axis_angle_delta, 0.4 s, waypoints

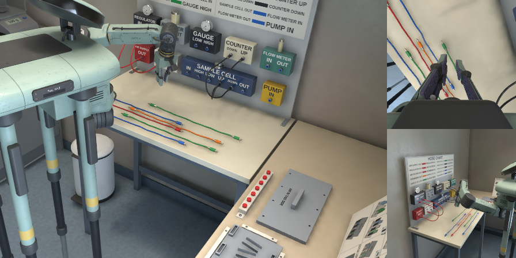R 639 106 162, 13 26 -96, 97 -23 7, 20. Base. Camera -470 -1130 984, 62 57 -54, 71 -70 8

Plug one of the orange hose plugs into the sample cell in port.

position: -9.4 7.1 -8.7; rotation: 0.00 0.14 0.99 28.1
base: 0.0 0.0 0.0
